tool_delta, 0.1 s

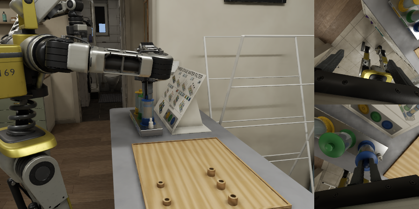R -43 250 1108, 1 100 0, 82 -1 -57, 15. L -380 53 1236, 0 100 0, 71 0 -70, 110. Base. Camera 414, 0 25 97, 100 0 0

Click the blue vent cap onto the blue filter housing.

R500500494500500500485 L500500500
